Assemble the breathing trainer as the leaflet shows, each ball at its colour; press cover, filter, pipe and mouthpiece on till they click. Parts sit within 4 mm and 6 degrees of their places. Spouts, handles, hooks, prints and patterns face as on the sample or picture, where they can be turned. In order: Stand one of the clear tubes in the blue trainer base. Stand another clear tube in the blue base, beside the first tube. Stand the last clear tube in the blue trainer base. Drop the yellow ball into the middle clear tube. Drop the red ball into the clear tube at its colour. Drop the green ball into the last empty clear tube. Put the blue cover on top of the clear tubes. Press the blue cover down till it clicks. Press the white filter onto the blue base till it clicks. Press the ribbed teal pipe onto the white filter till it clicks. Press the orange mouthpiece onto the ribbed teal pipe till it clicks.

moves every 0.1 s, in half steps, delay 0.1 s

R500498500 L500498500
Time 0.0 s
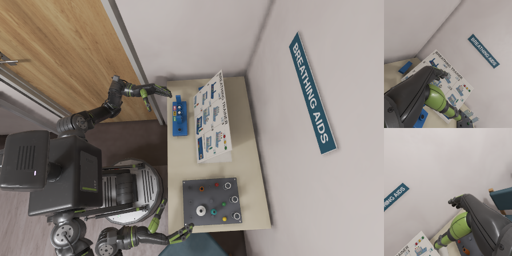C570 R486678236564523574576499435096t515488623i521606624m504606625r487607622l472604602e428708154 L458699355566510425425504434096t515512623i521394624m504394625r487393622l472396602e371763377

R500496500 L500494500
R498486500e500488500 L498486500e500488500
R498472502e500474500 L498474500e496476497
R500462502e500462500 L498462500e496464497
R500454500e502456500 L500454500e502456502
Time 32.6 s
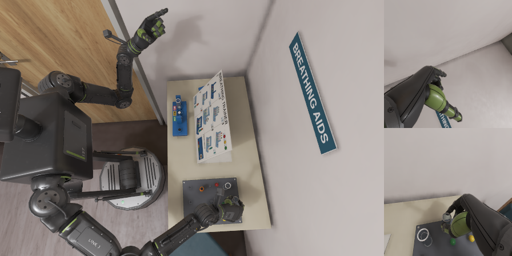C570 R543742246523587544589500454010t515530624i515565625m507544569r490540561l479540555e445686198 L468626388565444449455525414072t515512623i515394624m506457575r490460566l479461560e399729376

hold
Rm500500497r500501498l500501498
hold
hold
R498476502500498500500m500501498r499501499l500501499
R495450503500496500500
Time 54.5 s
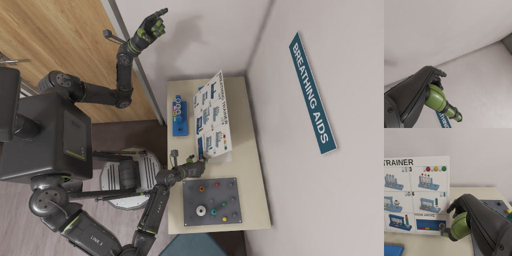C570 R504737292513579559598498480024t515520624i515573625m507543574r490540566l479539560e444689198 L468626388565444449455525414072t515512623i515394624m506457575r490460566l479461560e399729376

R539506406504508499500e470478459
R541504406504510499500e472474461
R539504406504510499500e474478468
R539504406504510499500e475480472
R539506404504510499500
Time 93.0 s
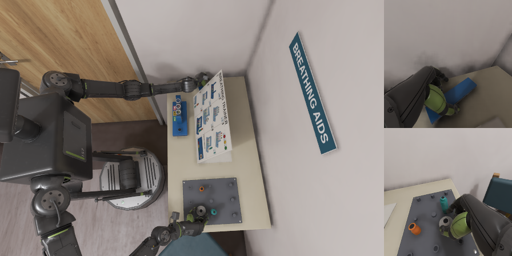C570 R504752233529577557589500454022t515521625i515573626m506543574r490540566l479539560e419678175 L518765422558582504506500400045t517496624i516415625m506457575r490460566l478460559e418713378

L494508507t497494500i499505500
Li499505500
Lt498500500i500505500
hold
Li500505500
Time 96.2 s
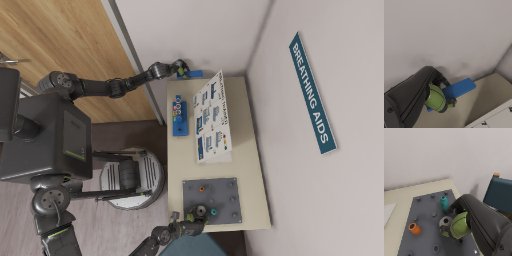C570 R504752233529577557589500454022t515521625i515573626m506543574r490540566l479539560e419678175 L488732419558582499497500400020t515479624i516434625m506455563r490457556l478458551e390727389

hold
hold
Le506504489
Le513514466
L498498500e520518447
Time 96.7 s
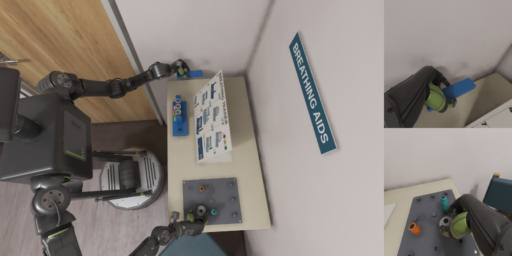C570 R504752233529577557589500454022t515521625i515573626m506543574r490540566l479539560e418678175 L488732419557582499497500400021t515480624i515434625m506455563r490457556l478458551e391728389

Le521516441
Le523512441
L498498502e518508453
Le511502476
L497498503
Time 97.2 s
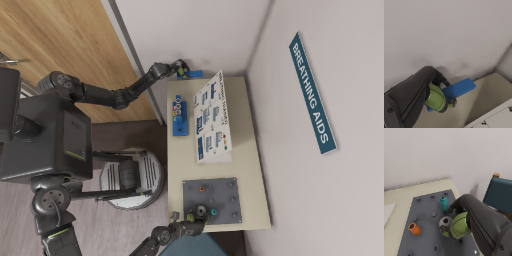C570 R504752233529577557589500454022t515521625i515573626m506543574r490540566l479539560e418678175 L488733418557582498497500400021t515480624i515434625m506455563r490457556l478458551e396732374

hold
hold
hold
L496498491500508500500e488500518
L492496482500518500500e474502533
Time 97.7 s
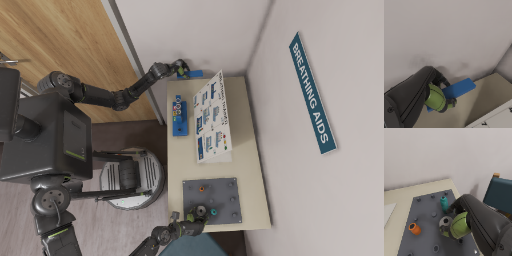C570 R504752233529577557589500454022t515521625i515573626m506543574r490540566l479539560e418678175 L488733418557582498496500400021t515480624i515434625m506455563r490457556l478458551e396732373

L489496475498528500500e467504530
R498496502 L489494467498536500500e469506522
L487494465498538498500e469504520
L488496463498538498500
L489494465498538498500
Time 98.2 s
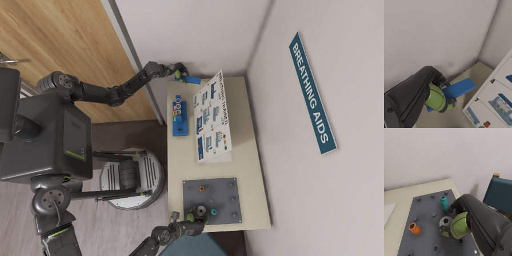C570 R504752233529577557589500454022t515521625i515573626m506543574r490540566l479539560e418678175 L485732409555581481467500406021t515480624i515434625m506455563r490457556l478458551e387733380

L489494465498538500500
L489494465500538500500i501510497
L490496463498538500500i501509498
L490494463498538498500
L489494465498538498500t501490498i502509497
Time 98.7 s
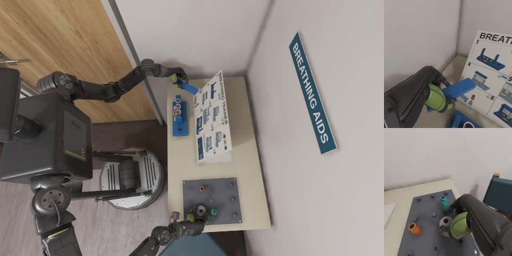C570 R504752233529577557589500454022t515521625i515573626m506543574r490540566l479539560e419678175 L483731398544581461436499424021t515480624i515434625m506455563r490457556l478458551e381732386

L490494463498538500500t500492499i501509498
L491494463498538500500
L491494463498538498500
L490496463498538498500t501491499
L489496457498538500500
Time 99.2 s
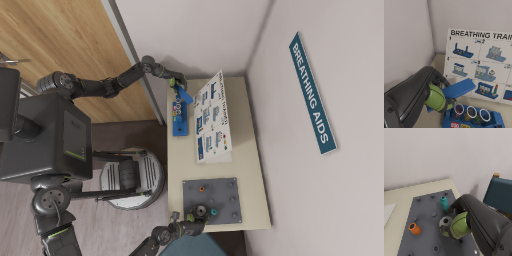C570 R504752233529577557589500454022t515521625i515573626m506543574r490540566l479539560e419678175 L480729387529580447412500452021t515480625i515434625m506455563r490457556l478458551e379730391

L490494453500538500500
L490494453500538500500
L489500457498538500500
L493502468498538498500
L495504476498536498500
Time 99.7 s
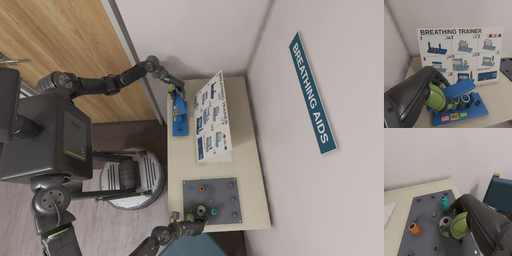C570 R504752233529577557589500454022t515521625i515573626m506543574r490540566l479539560e419678175 L477729374508579440401500486021t515480625i515434625m506455563r490457556l478458551e382727394

L497504487498532500500
L499508494500524500500
L498514500500514500500
L496518499
L498512502
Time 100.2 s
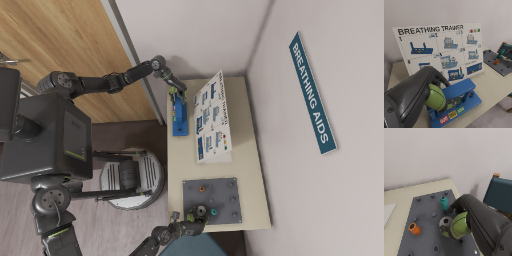C570 R504752233529577557589500454022t515521625i515573626m506543574r490540566l479539560e419678175 L476732371495579439400500509021t515480625i515434625m506455563r490457556l478458551e386725396

L498504502
hold
hold
L497504505498502500500
L494508509
L494508507498502500500
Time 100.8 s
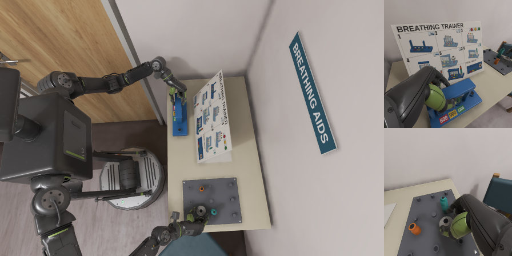C570 R504752233529577557589500454022t515521625i515573626m506543574r490540566l479539560e419678175 L476734371494579438400500509021t515480625i515434625m506455563r490457556l478458551e386725395

L497510505
L498510502
L498508500
hold
L498502502
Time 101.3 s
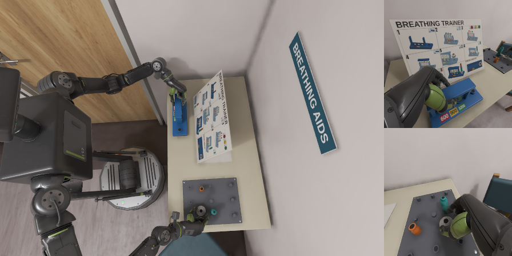C570 R504752233529577557589500454022t515521625i515573626m506543574r490540566l479539560e419678175 L476737372494578438401501510021t515480625i515434625m506455563r490457556l478458551e385726395

Lt501489498i502511497
Lt500487497i502513496
Lt500485497i502515495
Lt500483497i502516495
Lt500486497i502513496
L498498502t500495499i501504499
L498496502502500500500t500501500i500499500
L497498497508500500500t500503500i500497500
L493500492515500497500t500505500i500495500
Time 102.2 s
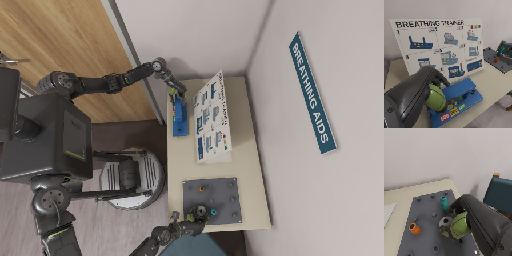C570 R504752233529577557589500454022t515521625i515573626m506543574r490540566l479539560e419678175 L476737372494579439401500510023t515482624i515433625m506455563r490457556l478458551e385726395

L493502486523500497500t500509500i500486500m500501505r500502504l501502503
L491502484529500496500t500504500i500487500m500502507r500501504l500501503
L491502484531500497500t500501500i500493500m500502507r500502507l500501504
L491504484529500498500t500498500m500500506l500501502
L494508489521500498500m500500504r500500504l500500502
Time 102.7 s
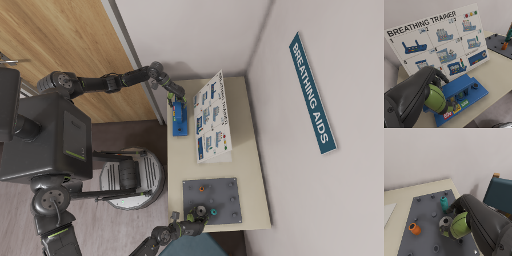C570 R504752233529577557589500454022t515521625i515573626m506543574r490540566l479539560e419678175 L474739369496592460401500510034t515487624i515420625m506457570r490459562l478459555e384726396

L495514495511500498500m500500503r500500502l500500502
L494522499r500500502
L494526501l500500502
L494524501r500500502
L494524501m500499501l501500501
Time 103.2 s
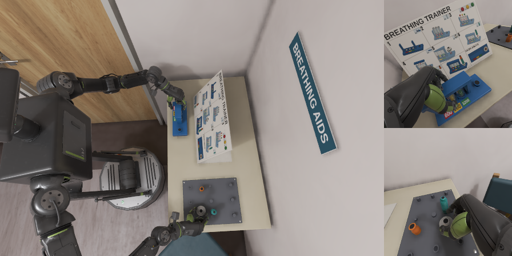C570 R504752233530577557589500454022t515521625i515573626m506543574r490540566l479539560e419678175 L474741368499595468401502510033t515486624i515420625m506457573r490460564l478460558e382726396

Lr500500503
L494524499l501501501
Lm499500502r500500503
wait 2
L494530499
L494534499m500499502r500499503
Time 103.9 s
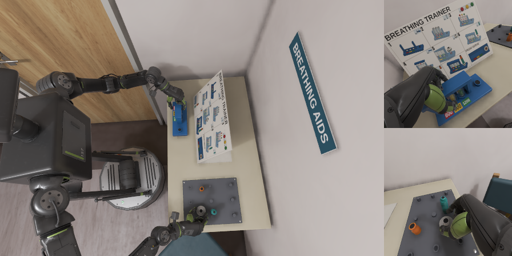C570 R504752233530577557589500454022t515521625i515573626m506543574r490540566l479539560e419678175 L474741368500595469401503510033t515486624i515420625m506457574r490460565l479461559e382726396

L492536498
hold
L494536499m501499502
Lm501500502
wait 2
R503510505t500503499i500496499 L496524501r500499503
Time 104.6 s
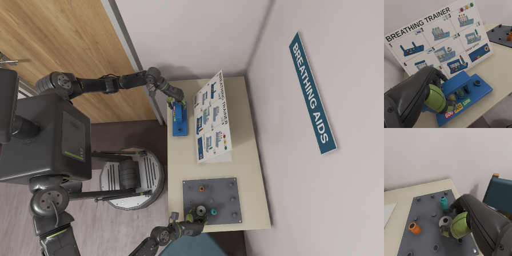C570 R504752233530576557589500454022t515521625i515573626m506543574r490540566l479539560e419678175 L474742368501595470401505510033t515486624i515420625m506456574r490460566l479461559e381727396

R503520505t500507499i501492499m500500499r500500499l500501499 L496512501
R503522505t500502500i500498500m500501500r500500501l500501500 L498502500m500500502
R502518502t500504499i500496499m500500499r500500499l500500499 L500494500e511500494
R500510502t500499500i500499500m500500501r500500501l500500501
Rt500504499i500495499m500500499r500500499l500500499 L498496500m500500499r500500499
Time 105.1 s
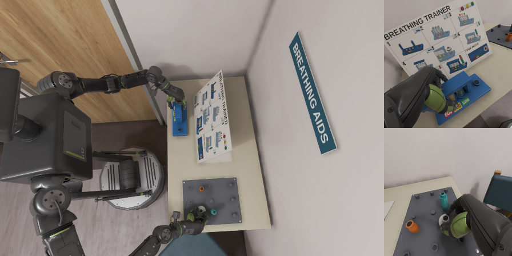C570 R505757233529577557589500454015t516526624i516567625m506543573r490540565l478539559e420680176 L474741368497595468401501510033t515486624i515420625m506456576r490459568l479461559e383726396

R496500499t500506499i500494499m500500497r500500498l501500498 L496496501
Rr500500497 Lr500500498
Rt500506499i501494499m500500497r500500497l501500497 L498494502m500500499
Rt500506499i501494499m500500497r500500497 L498474502
Rt500507499i501493499m500500497r500500497l500500498 L500452502
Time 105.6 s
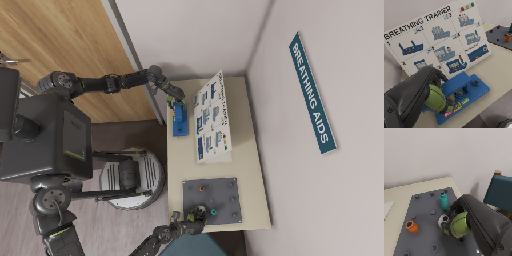C570 R505757233530576557589500454008t516529623i516562624m506543569r490540562l479539556e420681176 L474740368497594467401500510033t515486624i515420625m506456575r490459567l479461559e383726395

Rt500509498i501493498m500500497l500500498 L500448502500494500500
Rt500511497i501491497r500501498l500501498 L497454503498486500500
Rt500512497i501490497m500501498r500501498l500501498 L497466512494476499500
Rm500501498r500501498l500501498 L499478522492468498500
Rm500501498r500501498 L503486535492464498500
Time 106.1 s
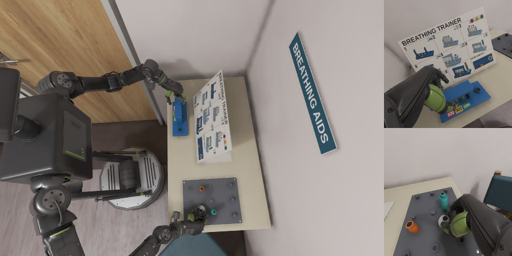C570 R505757233530576557589500454007t517531623i517561624m506544565r490541559l479540553e420680176 L474728370502594465400501496033t515486624i515420625m506456574r490459566l479461559e386724397

R496498501t500512497i501489497m500501498l500501498 L505490544494464499500
R495482503 L504496550494464499500
R492464510i501488496r499501499 L504498550493464496500
R479456539t501507498i501492497 L504498550493464496500
R463464566t500504499i500495499r499501499e509496504 L502498547494464499500
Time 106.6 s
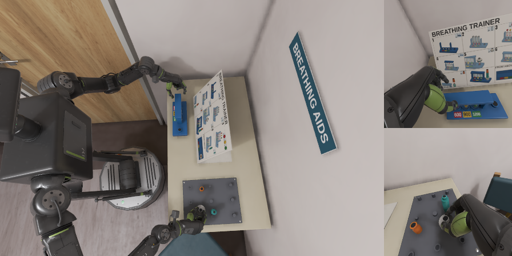C570 R503752235530577557589500454007t516531624i516561625m506545563r490542557l478542551e419679175 L476727382517591462407501462033t515486624i515420625m506456574r490459566l479461559e382726396

R453474586m500500501r500501500l500500501e520504510 L502500546494466499500
R450486591r500500501e528520520 L503500542495468497500
R449492593t501504499m500499502e529534525 L503500531495474497500
R449492593500500502500e536538532 L502498521496484499500
R455490597 L500498510500492500500
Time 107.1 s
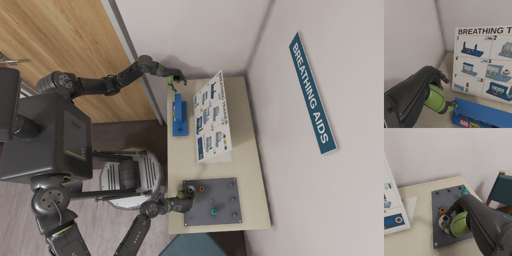C570 R491747259530577557589500454007t515531624i515562625m506544564r490542557l478542552e424682179 L478727393529588463422500438033t515486624i515420625m506456574r490459566l479461559e381728394

R459492597
R463492598500498500500t501505499i501494498l501499501 L498498500500500500500
R466492599e550550572
R472492602e553548585
R476490601e548546592
